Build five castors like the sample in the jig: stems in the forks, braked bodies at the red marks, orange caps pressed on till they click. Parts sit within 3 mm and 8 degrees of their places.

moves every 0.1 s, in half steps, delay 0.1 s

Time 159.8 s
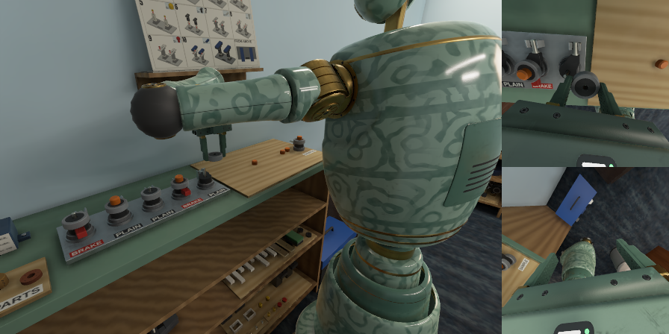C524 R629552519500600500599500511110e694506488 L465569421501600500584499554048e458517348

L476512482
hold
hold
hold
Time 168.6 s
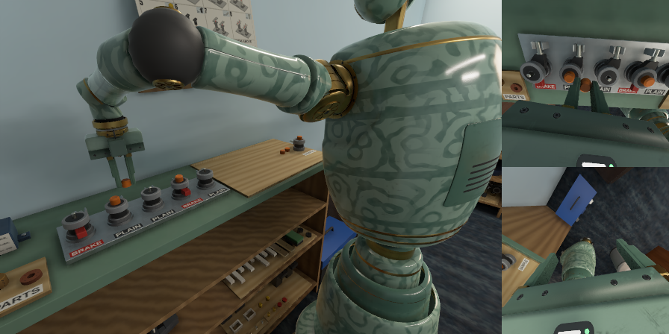C524 R629552519500600500599500511110e694506488 L416568377500600501584500554020e470497331

L425502425
L437508436
L455518454
L474520475
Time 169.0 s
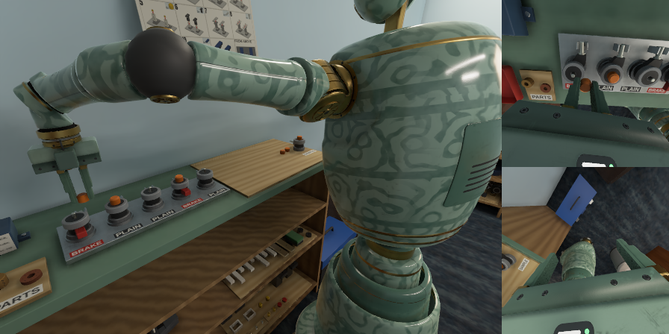C524 R629552519500600500599500511110e694506488 L400569361501600501584499554020e467502334

hold
L500502500
hold
hold
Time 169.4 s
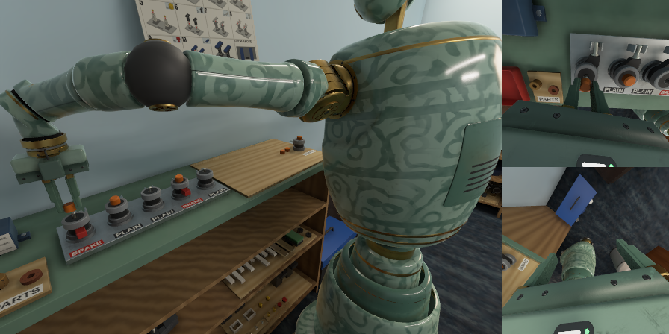C524 R629552519500600500599500511110e694506488 L397571358500600500584500554020e465504336

hold
hold
L500500503
hold
hold
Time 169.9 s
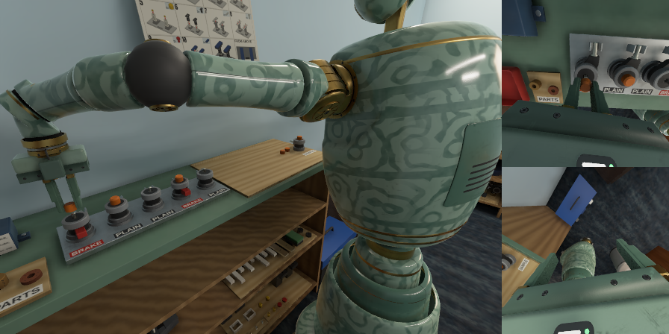C524 R629552519500600500599500511110e694506488 L397572358500600500584499554020e465505336

hold
L500502503501500501500
L497504506503500500500
L497504503503500500500
L499508501
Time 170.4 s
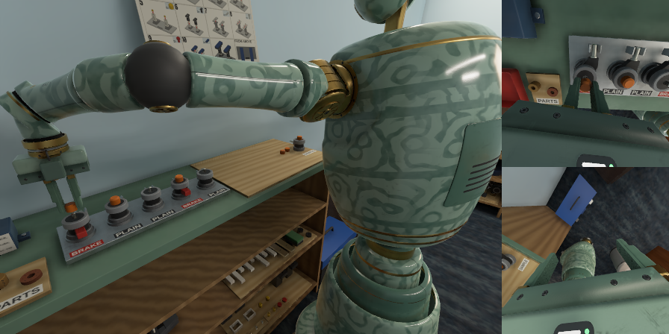C524 R629552519500600500599500511110e694506488 L396572359500600502584499554020e465505336

L500512500
L500516500
L500516500
L501516499500500500516
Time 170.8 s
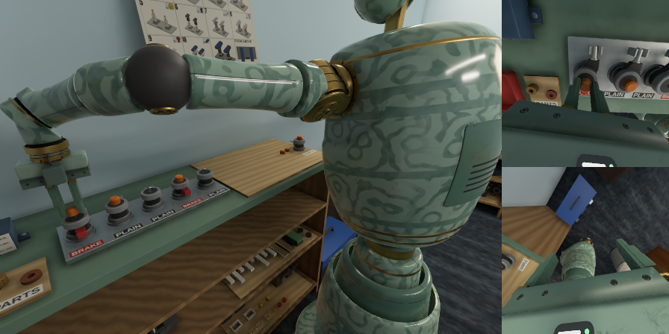C524 R629552519500600500599500511110e694506488 L396575359500600502584499554020e464506336

hold
L500502500
hold
L500496500
L501482499
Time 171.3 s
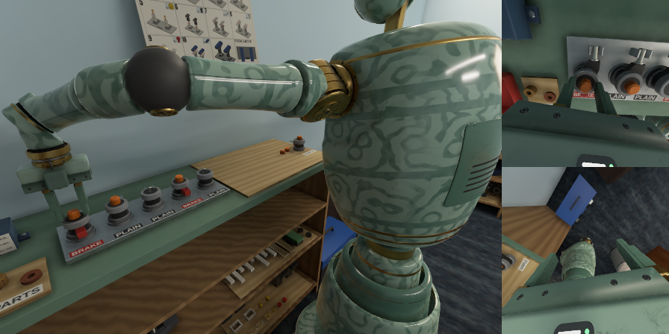C524 R629552519500600500599500511110e694506488 L396577359500600502584499554036e464506337

L501470499497500500500
L501474499
L501488499
L501496499
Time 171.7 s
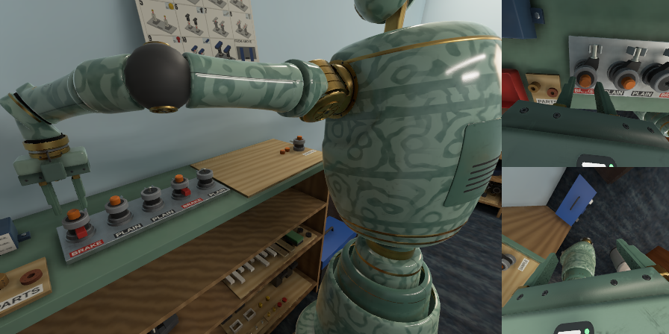C524 R629552519500600500599500511110e694506488 L396572359500600501584500554036e464505336

hold
hold
L500500500500500500464
hold
hold
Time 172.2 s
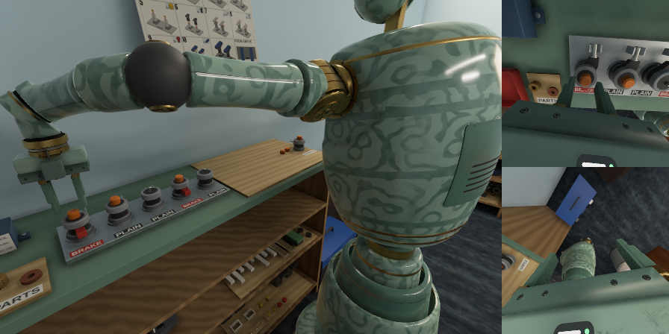C524 R629552519500600500599500511110e694506488 L396572359500600501584500554024e465505336

hold
hold
L500504500
L500512500
L501516499
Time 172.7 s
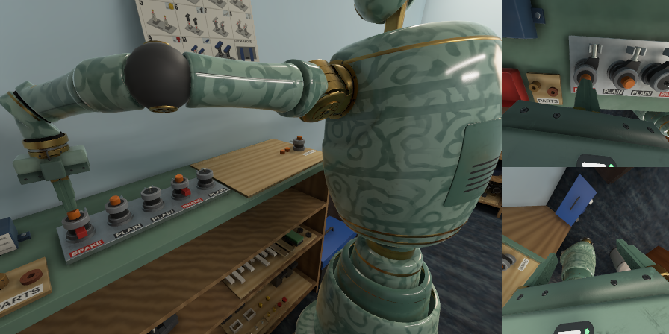C524 R629552519500600500599500511110e694506488 L396572359500600501584500554000e464505336

L501514499
L501520499
L500524500
hold
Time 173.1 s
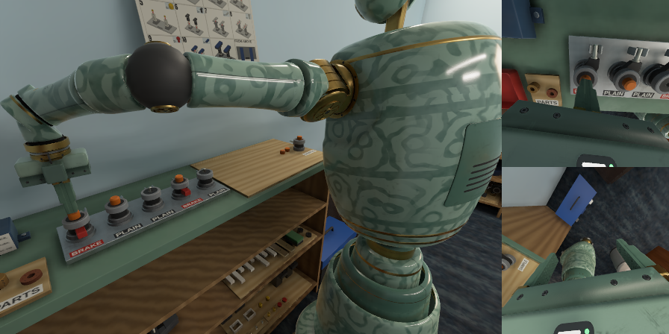C524 R629552519500600500599500511110e694506488 L396574359499600501584500554000e464505336

hold
L500504500
L504486504500500500536
L518476519501502501500e512488484
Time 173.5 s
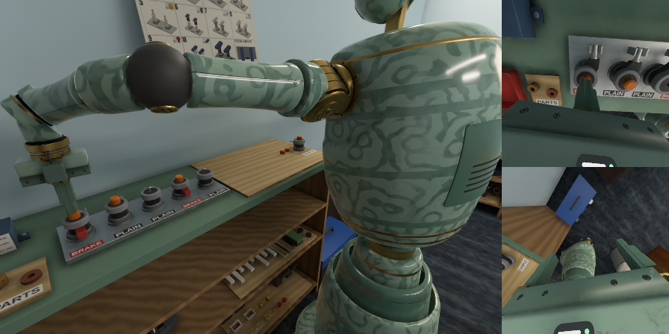C524 R629552519500600500599500511110e694506488 L396574359500600501584500554000e464505336

L539472535500506500500
L557484553500508500500
L569496567500508500500
L574500574501510499500
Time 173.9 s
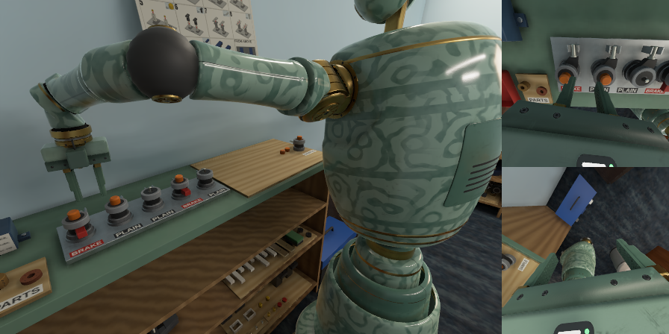C524 R629552519500600500599500511110e694506488 L406569368499600501586501550036e468501332

L577498576501510499500
L577498576501510499500
L578498575501510499500e497500503
L575500575501510499500
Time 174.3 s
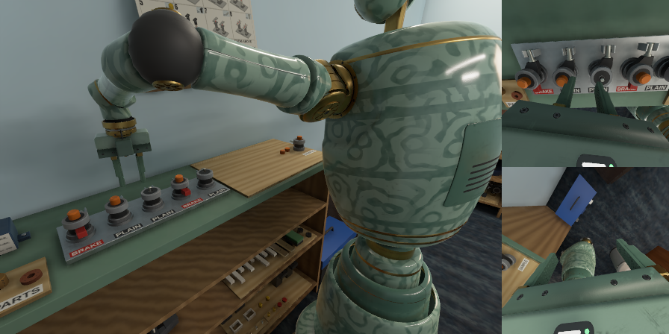C524 R629552519500600500599500511110e694506488 L423569384499600501590501544036e470497331

L575500575501510499500
L577500576499510499500
L577498576499512499500
L575500575501512499500
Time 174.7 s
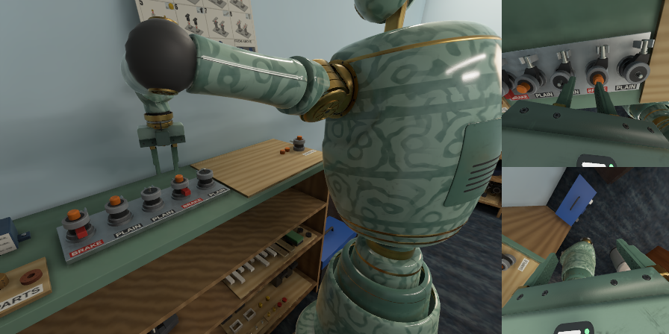C524 R629552519500600500599500511110e694506488 L440569401499600500593501537036e467499334

L575500575501510499500
L576500574501510499500
L577502576501510499500
L575506575501510499500e468600578
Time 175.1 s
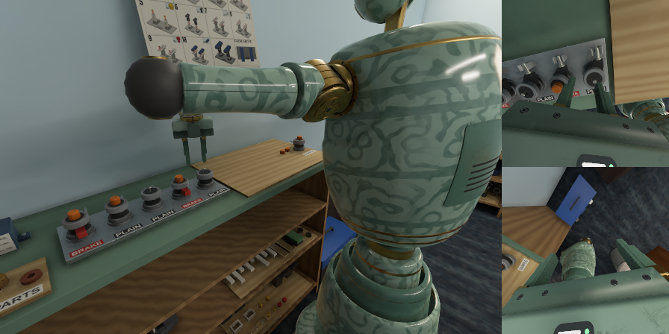C524 R629552519500600500599500511110e694506488 L456569417499600500596501529036e461509342

L575508575501510499500
L575508575500510500500
L576510574500510500500
L576512574500510500500
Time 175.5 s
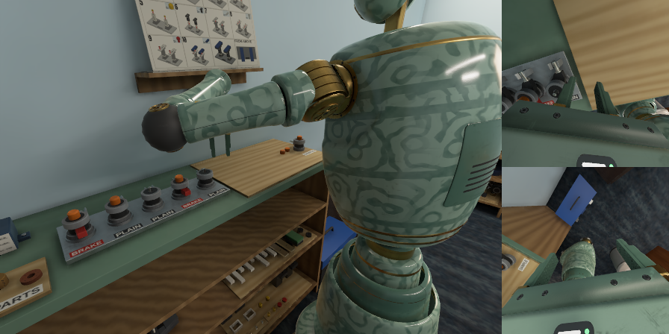C524 R629552519500600500599500511110e694506488 L473570434500600500598500521036e455529362

L575512572500510500500
L575512572500508497500
L576512574501510499500e520530604
L576514574501510499500e530528602
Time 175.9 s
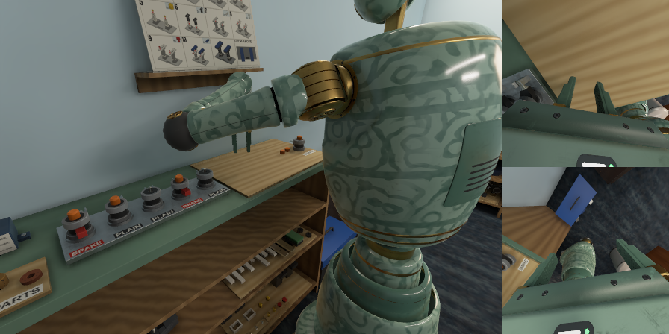C524 R629552519500600500599500511110e694506488 L490573450500600500599500514036e455537385

L575514572501510499500e535522599
L575512572501510499500e542518594
L575512572500510500500e551518591
L575512572500510500500e556516587
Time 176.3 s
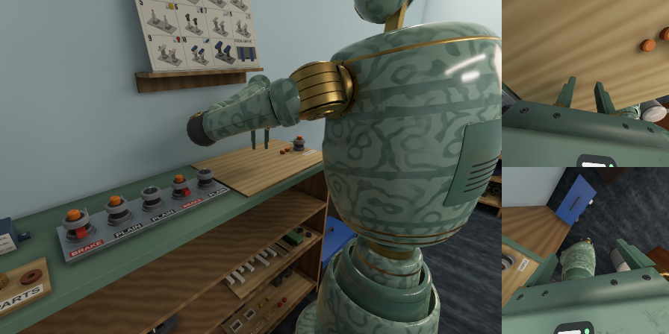C524 R629552519500600500599500511110e694506488 L506576466500600500600500506036e463542408

L575514572501510499500e560518580
L575514572501510499500e562508574
L569514570501508499500e562500566
L551522551503506500500
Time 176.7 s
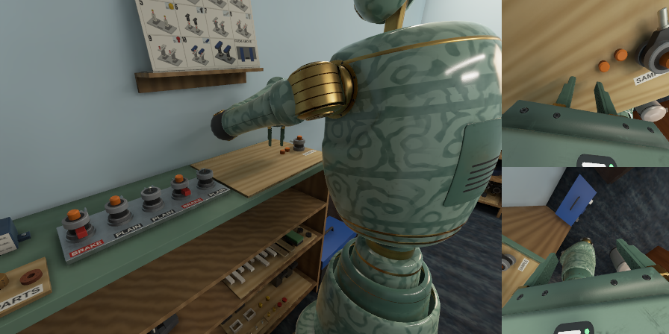C524 R629552519500600500599500511110e694506488 L523579482500600499600500498036e476544427

L530528529503504500500
L513520512
hold
hold
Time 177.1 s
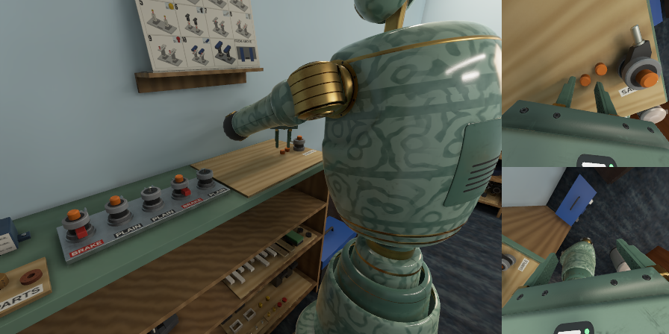C524 R629552519500600500599500511110e694506488 L529583488499600499600501496036e485547433

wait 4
L499498499
hold
hold
hold
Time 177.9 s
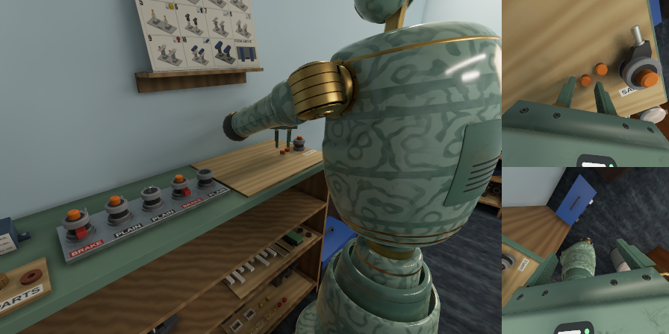C524 R629552519500600500599500511110e694506488 L529583488500600500600500496036e485547433

L500516497
L501530496
L501530496
L501520499500502500500
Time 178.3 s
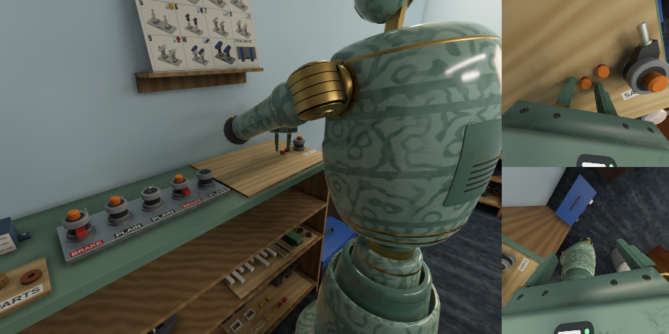C524 R629552519500600500599500511110e694506488 L529587487500600500600500496036e485550432

L501510499
hold
hold
L499498499500500500464
hold
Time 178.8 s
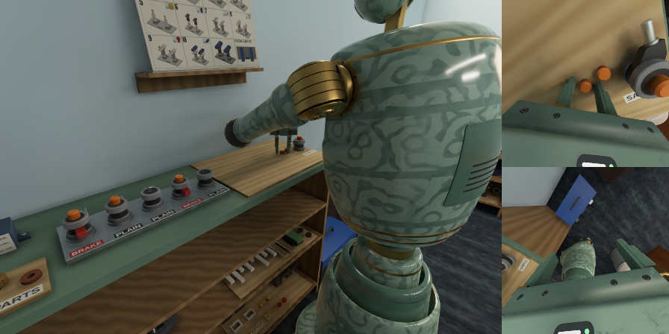C524 R629552519500600500599500511110e694506488 L529589487500600500600500495036e486552431

hold
L501500499
L501496499
L499474499
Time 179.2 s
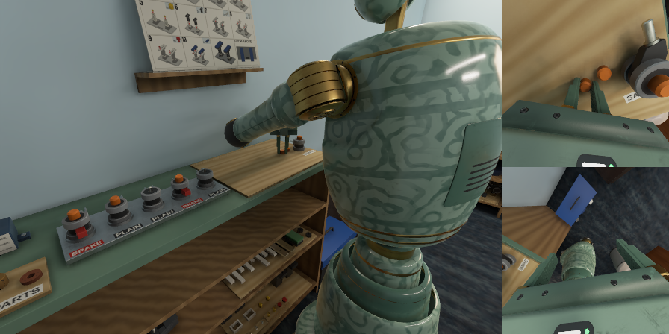C524 R629552519500600500599500511110e694506488 L529589487500600500600500495020e486552431

L493452493e482468505
L470454468e459470482
L444464445e438476453
L431472430e430478435
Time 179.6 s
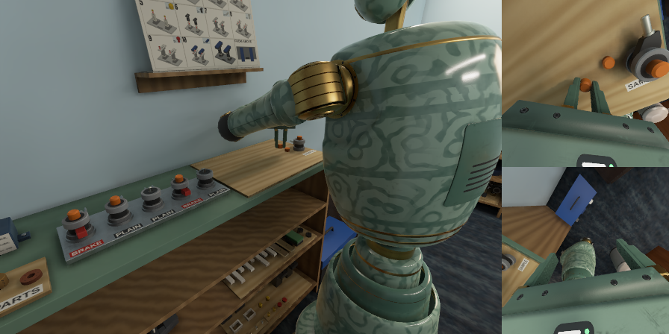C524 R629552519500600500599500511110e694506488 L525581483500600500600500495020e481546430

L426478426e432480426
L426480426e437482420
L426478426e444480415
L426478423e449478409
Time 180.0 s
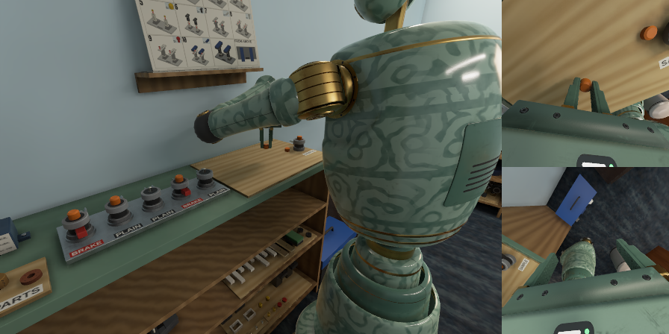C524 R629552519500600500599500511110e694506488 L509576467500600501600500495020e467542414

L426480423e456478405
L426480423e463478403
L425478425e472476400
L425482425e480476396
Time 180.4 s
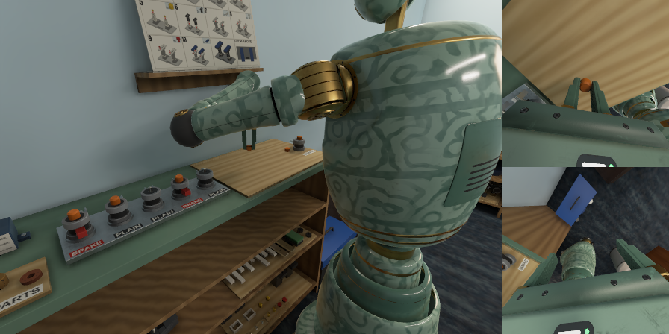C524 R629552519500600500599500511110e694506488 L492571451500600501600500495020e457538394

L425484425e487472395
L426486423e494468393
L425490425
L425494425
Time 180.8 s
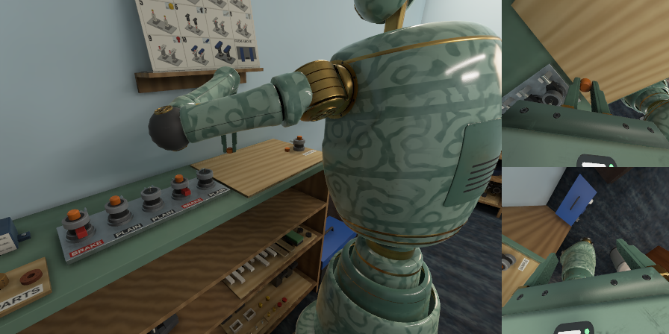C524 R629552519500600500599500511110e694506488 L476568435500600500600500495020e454532370

L426496423
L426498423
L425498425
L425498425500500500500
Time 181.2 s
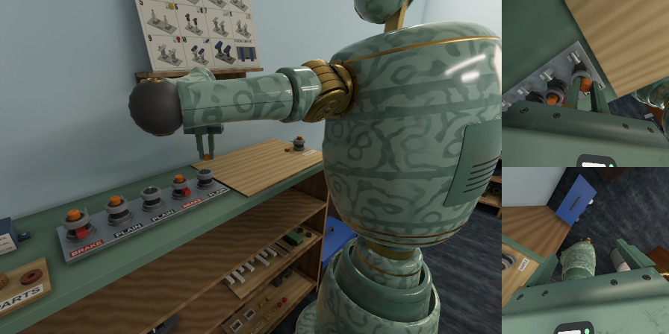C524 R629552519500600500599500511110e694506488 L459568418500600500600500495020e458517348

L425500425
L426500423
L426500423
L426500423
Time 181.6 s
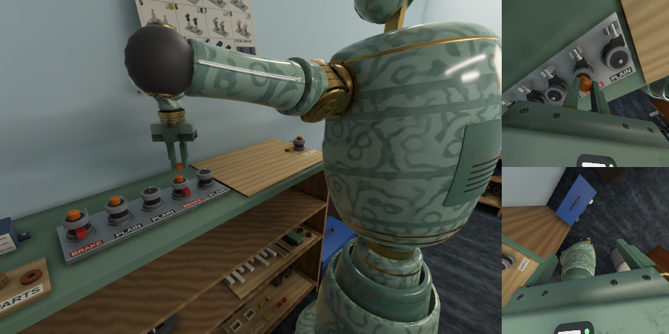C524 R629552519500600500599500511110e694506488 L443568402500600501600500496020e466500336

L431500427
L446510444e508502488
L464518462497500500500
L482514481
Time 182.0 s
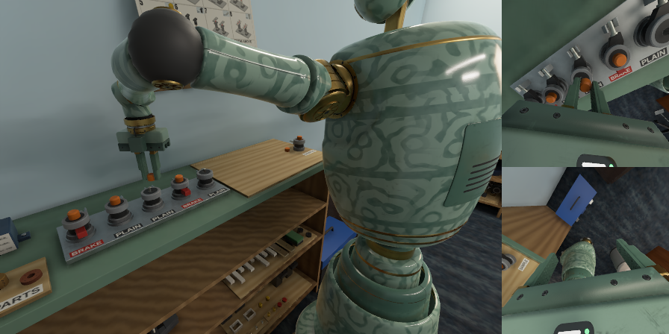C524 R629552519500600500599500511110e694506488 L429570389500600501600500496020e470496331

hold
hold
hold
hold
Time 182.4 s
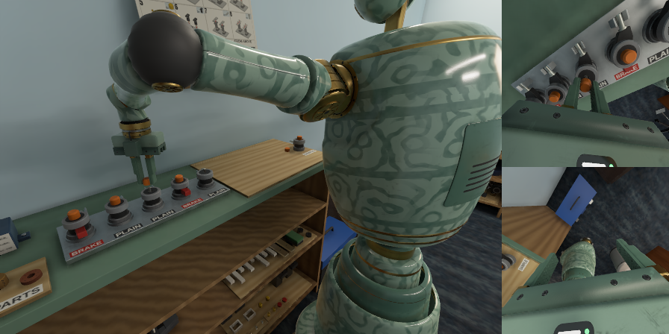C524 R629552519500600500599500511110e694506488 L428571387500600500600500496020e470497331

hold
hold
L501500501
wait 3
L503504500503500500500
L504510498
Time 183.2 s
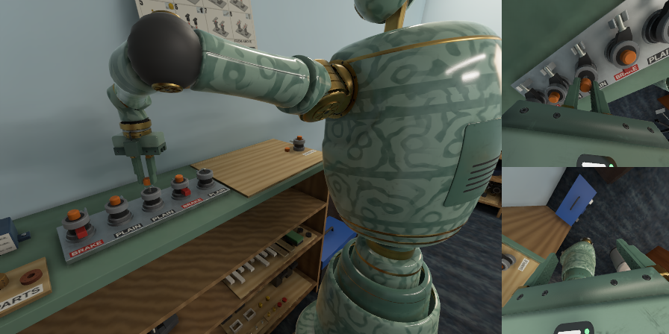C524 R629552519500600500599500511110e694506488 L428571387500600500600500496020e470497331

L504514498503500500500
L501516499
L500516500
L500516500500500500516
